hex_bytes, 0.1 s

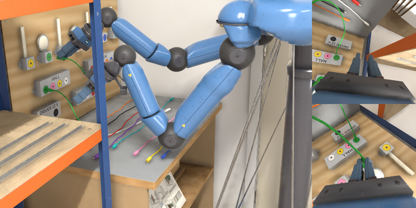R -361 350 1634, -79 61 -6, -33 -50 -80, 11. L -274 461 1449, -74 66 10, -13 0 -99, 24. Base. Camera 690, -1 32 95, 100 2 0

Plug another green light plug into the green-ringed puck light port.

800800800800800800FFF800800800800800800BE7800800800
